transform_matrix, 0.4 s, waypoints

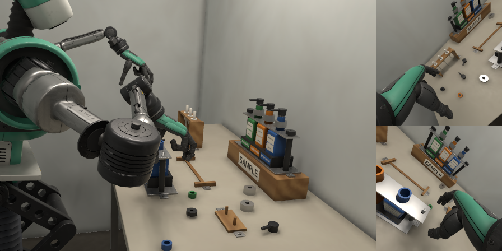R 407 -184 927, 2 -2 -100, 99 -15 2, 73, tips 15 2 124, 23 88 126, 6 92 125, -10 40 66, -21 39 59. L 516 377 1037, -1 0 -100, -91 42 1, 96, tips 15 12 123, 24 -106 124, 6 -107 125, -10 -40 66, -22 -39 59. Base. Camera -45 -1045 1293, 48 83 -27, 87 -49 6
right matrix: 0.151 0.988 0.017 0.407 0.989 -0.150 -0.016 -0.184 -0.014 0.020 -1.000 0.927; gripper: 0.073; thumb: 0.015 0.002 0.124; index: 0.023 0.088 0.126; middle: 0.006 0.092 0.125; ring: -0.010 0.040 0.066; little: -0.021 0.039 0.059
left matrix: -0.420 -0.908 -0.007 0.516 -0.908 0.420 0.003 0.377 0.000 0.007 -1.000 1.037; gripper: 0.096; thumb: 0.015 0.012 0.123; index: 0.024 -0.106 0.124; middle: 0.006 -0.107 0.125; ring: -0.010 -0.040 0.066; little: -0.022 -0.039 0.059
base: 0.000 0.000 0.000

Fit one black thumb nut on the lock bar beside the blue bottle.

right matrix: -0.347 0.938 0.009 0.412 0.938 0.348 -0.011 -0.243 -0.013 0.005 -1.000 0.895; gripper: 0.051; thumb: 0.015 0.014 0.124; index: 0.023 0.077 0.125; middle: 0.006 0.080 0.125; little: -0.021 0.038 0.058
left matrix: -0.419 -0.908 -0.006 0.515 -0.908 0.419 0.004 0.377 -0.001 0.008 -1.000 1.037; thumb: 0.015 0.011 0.123; index: 0.023 -0.106 0.124; middle: 0.006 -0.106 0.126; little: -0.021 -0.040 0.059
